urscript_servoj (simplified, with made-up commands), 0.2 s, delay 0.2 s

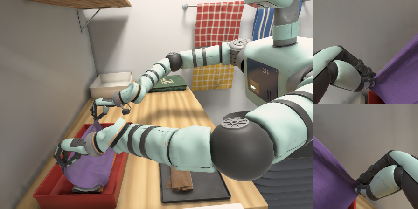R joints 89 36 -82 73 31 -66 111, 746 -88 897, 53 -3 -84, 84 -5 54, 0, tips 11 28 104, 17 38 104, 5 41 105. L joints 86 49 -82 75 25 -45 101, 760 179 896, 53 -3 -85, -85 5 -53, 0, tips 12 -33 105, 19 -42 105, 4 -41 105. Torso joints 183. Base. Camera 491 589 1258, -1 -90 -43, -100 3 -5
right: servoj([1.5517, 0.6347, -1.4303, 1.2819, 0.5401, -1.1572, 1.9404])
right: rq_move(255)
right: set_thumb([0.011, 0.028, 0.104])
right: set_index([0.017, 0.038, 0.104])
right: set_middle([0.005, 0.041, 0.105])
left: servoj([1.4974, 0.8637, -1.4328, 1.3090, 0.4439, -0.7817, 1.7613])
left: rq_move(255)
left: set_thumb([0.012, -0.033, 0.105])
left: set_index([0.019, -0.042, 0.105])
left: set_middle([0.004, -0.041, 0.105])
set_torso([0.183])
set_base([0.000, 0.000, 0.0000])

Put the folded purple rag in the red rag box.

right: servoj([1.5300, 0.5879, -1.4414, 1.1839, 0.4534, -1.0911, 1.9531])
right: set_thumb([0.015, 0.048, 0.097])
right: set_index([0.016, 0.027, 0.099])
right: set_middle([0.004, 0.037, 0.102])
left: servoj([1.4605, 0.8054, -1.4097, 1.2092, 0.3357, -0.7271, 1.7838])
left: set_thumb([0.014, -0.055, 0.096])
left: set_index([0.016, -0.028, 0.100])
left: set_middle([0.004, -0.035, 0.102])
